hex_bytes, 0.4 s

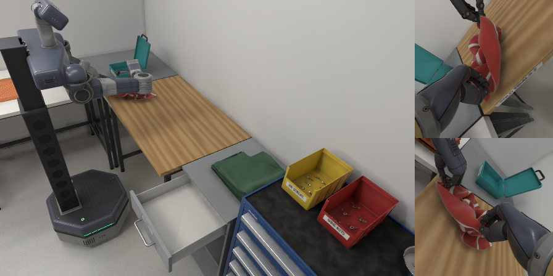R -409 952 1664, 12 99 8, -37 -3 93, 0, tips 16 47 121, 22 60 126, 3 56 125, -12 51 122, -28 53 109. L -605 1039 1712, 4 99 9, -93 7 -36, 0, tips 17 -46 121, 23 -59 126, 5 -56 125, -12 -51 122, -28 -52 109. Base. Camera 1857, 5 63 77, 100 -8 0

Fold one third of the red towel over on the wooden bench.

77F69574A7F381C979FFF80080080080080080080080080080080080080080080083771267D81882F815FFF800800800800800800800800800800800800800800800800800800
